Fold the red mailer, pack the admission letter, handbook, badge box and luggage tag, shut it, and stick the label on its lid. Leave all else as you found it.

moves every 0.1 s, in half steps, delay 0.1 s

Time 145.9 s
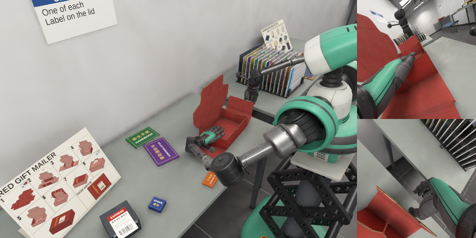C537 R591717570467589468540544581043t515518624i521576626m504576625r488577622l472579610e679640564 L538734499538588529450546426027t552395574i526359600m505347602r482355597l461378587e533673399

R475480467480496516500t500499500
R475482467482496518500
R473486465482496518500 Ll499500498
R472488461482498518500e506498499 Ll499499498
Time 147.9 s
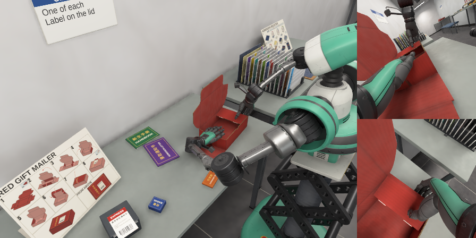C537 R575719543452587485539537584051t515513624i521580626m504580625r487579622l472581609e661642563 L538734498539588528451546426026t551395573i526360601m505347602r482355597l460376583e533672399

R504526504513506489500t500511499m500496500r500496500l500497500
R503524506513506491500t499503500i500497500r500495500l500495500 Ll500502502
R503518506511504491500m500499500 Ll500502503
R505516507511504491500i501500500 Ll500502503
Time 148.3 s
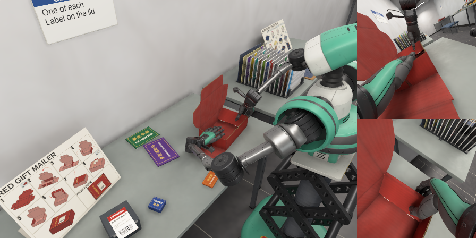C537 R576723543457590494544527586038t516522624i521574625m504575625r487574622l472576609e655643561 L538734498539588528451546426027t552395574i526360601m505347602r482355597l460377584e533672399

R505516507511506491500t499502500i500501500 Ll500502503
R505516509509506491500t499506499i500497500m500497500r500497500l500497500 Ll500502503
R503514508507504493500t499508499i500496500m500496500
R503510508507502495500t499509499i500496500r500497500l500497500
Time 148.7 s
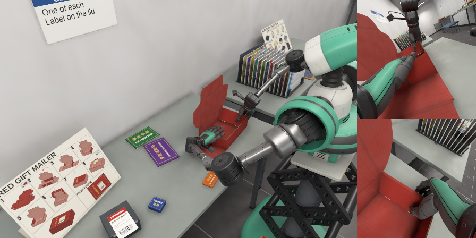C537 R577725544461592502548519586036t517522624i521573625m504573625r487571622l472573609e651644560 L537734498539588528451546426027t552395574i526360601m505347602r482355597l460377585e533672399

R503508506504502496500t499510498i500496499m500496499r500497500l500497500
R503508506504502496500t499510498i500495499m500496500r500497500l500497500 Ll499501501
Rt499510498i500495499m500496500r500497500l500497500
Rt499510498i500496500m500497500r500497500
